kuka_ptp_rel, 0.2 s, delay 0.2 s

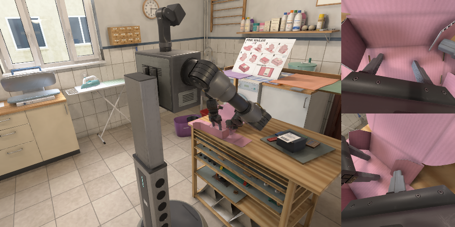R joints 45 23 -78 77 -23 -17 54, 572 -28 889, 40 59 -70, 83 -56 0, 0. L joints 57 11 -90 73 -61 -38 130, 530 70 867, 25 -5 -97, -20 -98 0, 79. Torso joints 925. Base. Camera -544 -895 1609, 51 76 -40, 82 -57 -6

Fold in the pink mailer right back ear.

R: PTP_REL {A1 1.72, A2 2.82, A3 0.63, A4 -0.38, A5 -5.56, A6 3.89, A7 2.75}
L: PTP_REL {A1 -0.15, A2 0.13, A3 -0.13, A4 -0.33, A5 0.61, A6 0.25, A7 -0.57}
L: GRIP(79.9)
SET_torso({t1 1.9})
